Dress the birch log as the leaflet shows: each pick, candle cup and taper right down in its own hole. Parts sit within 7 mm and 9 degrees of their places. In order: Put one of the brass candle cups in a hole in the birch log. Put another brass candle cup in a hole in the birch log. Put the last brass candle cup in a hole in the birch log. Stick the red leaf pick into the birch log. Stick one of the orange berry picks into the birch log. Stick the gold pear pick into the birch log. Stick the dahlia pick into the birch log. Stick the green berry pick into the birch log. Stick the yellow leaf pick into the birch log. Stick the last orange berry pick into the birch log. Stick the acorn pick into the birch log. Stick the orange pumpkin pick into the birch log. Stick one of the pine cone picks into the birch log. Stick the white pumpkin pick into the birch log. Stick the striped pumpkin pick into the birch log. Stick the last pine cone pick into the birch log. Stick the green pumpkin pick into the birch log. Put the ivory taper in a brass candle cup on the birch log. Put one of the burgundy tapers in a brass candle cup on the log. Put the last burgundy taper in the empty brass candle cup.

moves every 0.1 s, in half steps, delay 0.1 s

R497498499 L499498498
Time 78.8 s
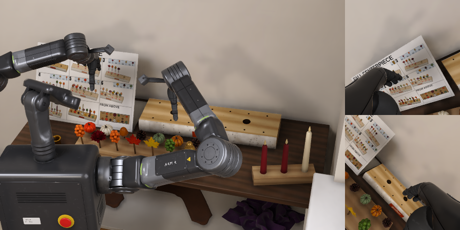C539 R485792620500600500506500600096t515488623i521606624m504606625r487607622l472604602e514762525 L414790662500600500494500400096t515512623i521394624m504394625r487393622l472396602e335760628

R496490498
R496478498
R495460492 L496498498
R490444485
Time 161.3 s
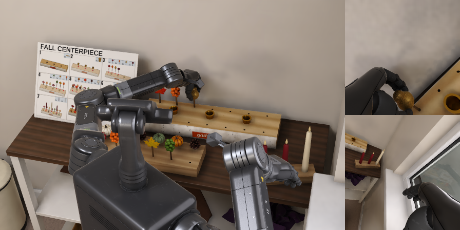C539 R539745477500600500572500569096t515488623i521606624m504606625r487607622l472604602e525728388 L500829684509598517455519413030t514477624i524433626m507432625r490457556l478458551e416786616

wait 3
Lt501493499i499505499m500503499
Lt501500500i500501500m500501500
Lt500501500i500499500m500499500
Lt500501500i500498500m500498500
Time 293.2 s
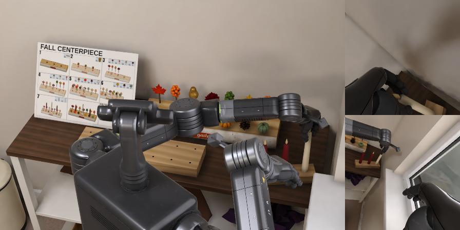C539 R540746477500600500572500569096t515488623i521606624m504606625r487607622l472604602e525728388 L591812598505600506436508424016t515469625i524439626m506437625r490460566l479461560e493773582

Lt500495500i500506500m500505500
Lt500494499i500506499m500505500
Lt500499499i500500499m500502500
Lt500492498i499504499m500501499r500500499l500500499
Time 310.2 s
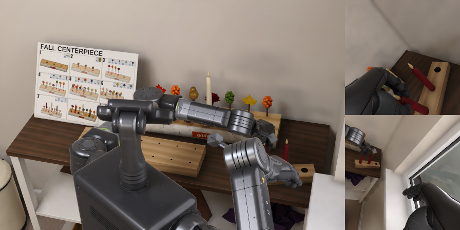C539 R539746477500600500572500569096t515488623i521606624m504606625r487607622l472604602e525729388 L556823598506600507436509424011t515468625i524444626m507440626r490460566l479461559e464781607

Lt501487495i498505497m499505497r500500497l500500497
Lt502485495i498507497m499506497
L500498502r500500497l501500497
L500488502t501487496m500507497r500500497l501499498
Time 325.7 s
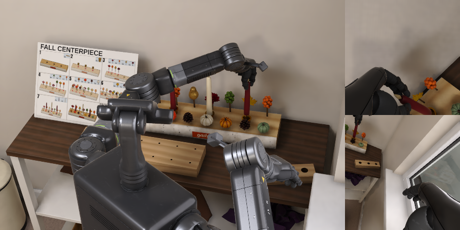C539 R539746477500600500572500569096t515488623i521606624m504606625r487607622l472604602e525729388 L548804659504600507455508411009t515467624i525443626m507442625r490457556l478458551e459770611

hold
hold
hold
L498500500
L498502500
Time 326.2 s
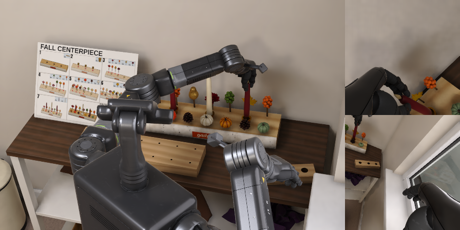C539 R539746477500600500572500569096t515488623i521606624m504606625r487607622l472604602e525729388 L548804659504600508455509411009t515467624i525443626m507442625r490457556l478458551e459770611

L500506500
L500508500
L500510500
L498510500
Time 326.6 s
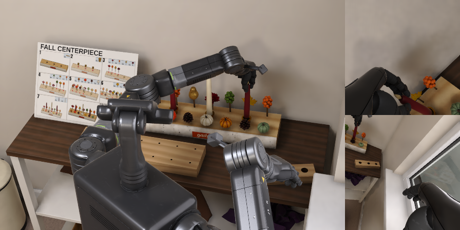C539 R539746477500600500572500569096t515488623i521606624m504606625r487607622l472604602e525729388 L548806659504600508455509411009t515467624i525443626m507442625r490457556l478458551e459771611

L498510500t502487496i498507497
L498510500
L500510500
L500510500
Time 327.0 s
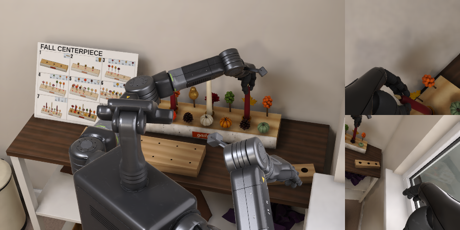C539 R539746477500600500572500569096t515488623i521606624m504606625r487607622l472604602e525729388 L548809659504600508455508411009t516467624i524443625m507443625r490457556l478458551e459772611

L500510500
L498510502
L498510502
L498510502
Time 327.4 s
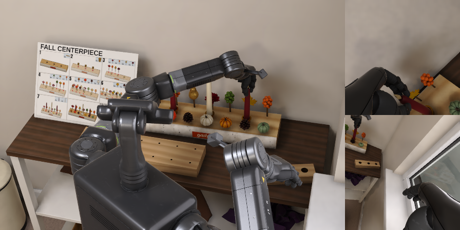C539 R539746477500600500572500569096t515488623i521606624m504606625r487607622l472604602e525729388 L548811659504600508455508411009t516467624i524443625m507443625r490457556l478458551e459773611

L498510500
L498510500
L498510500e496498500
L500510500
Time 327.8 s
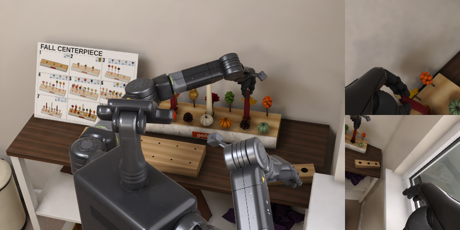C539 R539746477500600500572500569096t515488623i521606624m504606625r487607622l472604602e525728388 L548813659504600508455508411009t516467624i524443625m507443625r490457556l478458551e459774611

L500508500
L500510500
L500510500
hold
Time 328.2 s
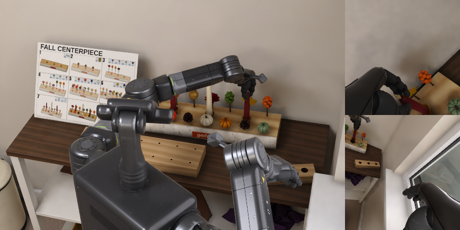C539 R539746477500600500572500569096t515488623i521606624m504606625r487607622l472604602e525728388 L548815659504600508455508411009t516467624i524443625m507443625r490457556l478458551e459774611

hold
L498500500
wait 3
Lt501490497i499505498m499505498
Lt500497499i499502499m500502499
Lt500501500i500499500m500499500
Lt500501500i500499500
Lt500502500i500498500m500498500
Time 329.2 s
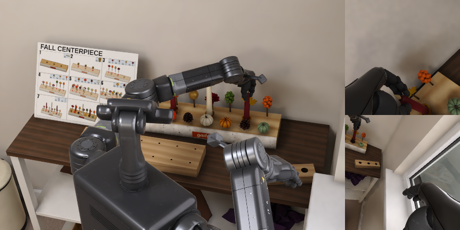C539 R539746477500600500572500569096t515488623i521606624m504606625r487607622l472604602e525728388 L548815659504600508455509411012t516469624i525441625m507441625r490457556l478458551e459774611

Lt500502500i500498500m500497500
Lt500506500i500492500m500492500r500501501l500501501
Lt500511500i500487500m500487500r500501502
Lt500510500i499487500m500488500r500502506l501502505
Lr500501504l501501504
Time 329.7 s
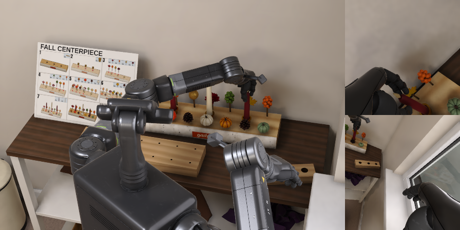C539 R539746477500600500572500569096t515488623i521606624m504606625r487607622l472604602e525728388 L548815659504600508455508411031t515477624i524431625m507431625r490458557l478459552e459775611

hold
Lr500502503l501501503
Lr500502503
Lr500501503
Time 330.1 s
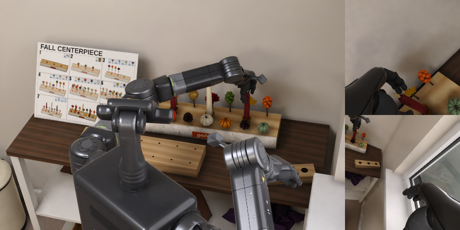C539 R539746477500600500572500569096t515488623i521606624m504606625r487607622l472604602e525728388 L548815659504600508455508411040t515481624i523426625m507426625r491461563l479461557e459775611

Ll500500502
L500488500r500500502
L500474500r500500502
L500452500r500499501
L498436498
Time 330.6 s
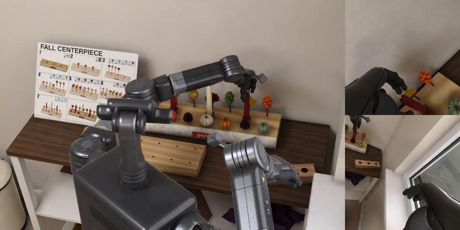C539 R539746477500600500572500569096t515488623i521606624m504606625r487607622l472604602e525728388 L548812659504600508455509411040t515481624i523426625m507426625r491461566l479461559e459773611

L494422483
L490418461
L483430434e469468511
L477448418
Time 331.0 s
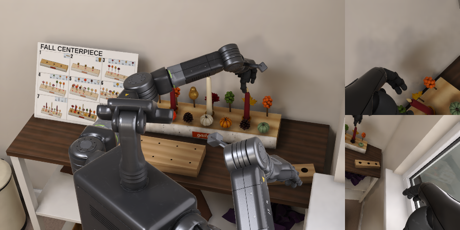C539 R539746477500600500572500569096t515488623i521606624m504606625r487607622l472604602e525728388 L546797652504600508455509411040t515481624i523426625m507426625r491460566l479461559e456767612

L475468420
L481476436
L487484455
L493490471
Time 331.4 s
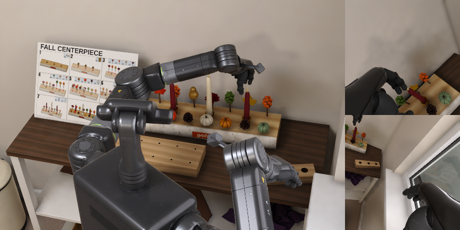C539 R539746477500600500572500569096t515488623i521606624m504606625r487607622l472604602e525728388 L542792640504600508455509411040t515481624i523426625m507426625r491460566l479461559e452765613

L496496484
hold
hold
hold
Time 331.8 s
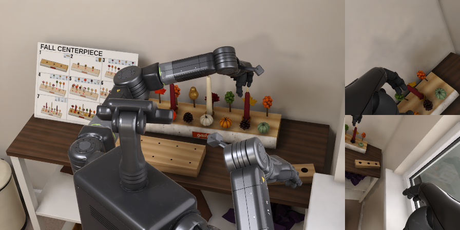C539 R539746477500600500572500569096t515488623i521606624m504606625r487607622l472604602e525728388 L542791637504600508455509411040t515481624i523426625m507426625r491460566l479461559e451765614

hold
hold
hold
L500498500
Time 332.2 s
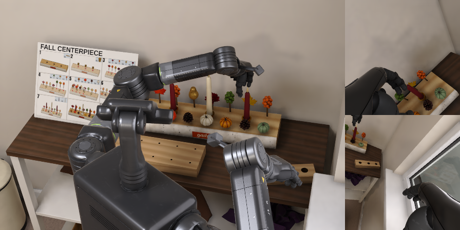C539 R539746477500600500572500569096t515488623i521606624m504606625r487607622l472604602e525728388 L542791637504600508455509411040t515481624i523426625m507426625r491460566l479461559e451764614

hold
hold
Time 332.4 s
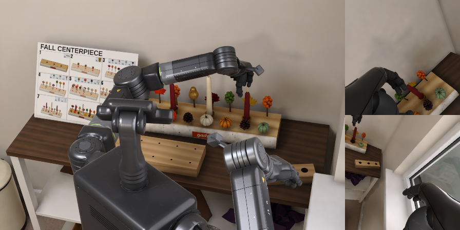C539 R539746477500600500572500569096t515488623i521606624m504606625r487607622l472604602e525728388 L542791637504600508455509411040t515481624i523426625m507426625r491460566l479461559e452764614

hold
hold
hold
hold
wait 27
done
